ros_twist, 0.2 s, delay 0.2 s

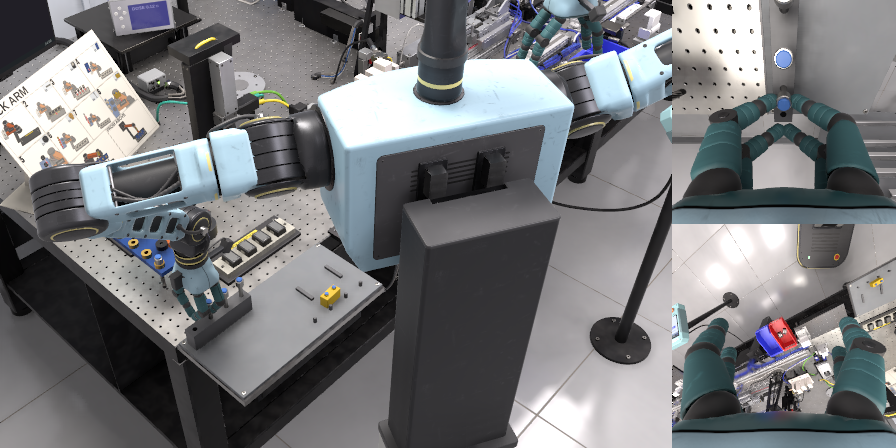R 290 -347 496, 0 0 -100, 0 100 0, 112, tips 19 -66 131, 19 66 131, -19 66 131, -19 -66 131. L 262 353 84, 0 0 -100, -87 -50 0, 10, tips 18 13 131, 19 -13 131, -19 -6 128, -19 6 128. Base. Camera -758 396 1180, 71 -22 -67, -30 -95 0

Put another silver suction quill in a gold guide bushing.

right_twist: {linear: {x: 0.000, y: 0.000, z: 0.000}, angular: {x: 0.00, y: 0.00, z: 0.00}}
right_gripper: {position: 0.112}
right_thumb: {thumb_x: 0.000, thumb_y: 0.000, thumb_z: 0.000}
right_index: {index_x: 0.000, index_y: 0.000, index_z: 0.000}
right_middle: {middle_x: 0.000, middle_y: 0.000, middle_z: 0.000}
right_ring: {ring_x: 0.000, ring_y: 0.000, ring_z: 0.000}
left_twist: {linear: {x: 0.000, y: 0.002, z: 0.068}, angular: {x: 0.00, y: 0.00, z: 0.00}}
left_gripper: {position: 0.000}
left_thumb: {thumb_x: 0.000, thumb_y: 0.000, thumb_z: 0.000}
left_index: {index_x: 0.000, index_y: 0.000, index_z: 0.000}
left_middle: {middle_x: 0.000, middle_y: 0.000, middle_z: 0.000}
left_ring: {ring_x: 0.000, ring_y: 0.000, ring_z: 0.000}
cmd_vel: {linear: {x: 0.000, y: 0.000}, angular: {z: 0.00}}
